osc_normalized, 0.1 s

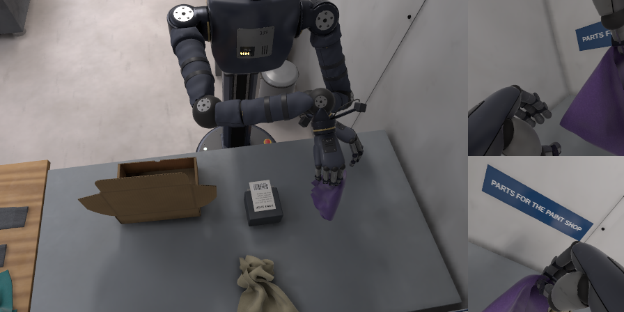R 617 148 343, 29 16 -94, 95 -9 28, 0, tips 18 47 121, 17 60 127, 3 51 124, -12 47 122, -28 50 109. L 522 234 252, 57 12 -81, -46 -77 -44, 37, tips 15 -21 124, 21 -73 125, 4 -72 125, -13 -73 121, -28 -75 109. Base. Camera 986 -212 1196, -49 9 -87, 14 99 3

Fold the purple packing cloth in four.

[0.010, -0.002, 0.005, 0.000, 0.001, -0.017, 1.00, 0.000, 0.000, 0.000, 0.000, 0.000, 0.000, 0.000, 0.000, 0.000, 0.000, 0.000, 0.000, 0.000, 0.000, 0.000, 0.005, -0.039, -0.018, -0.034, -0.073, 0.022, 0.25, 0.000, 0.000, 0.000, 0.000, 0.000, 0.000, 0.000, 0.000, 0.000, 0.000, 0.000, 0.000, 0.000, 0.000, 0.000, 0.000, 0.000, 0.000]
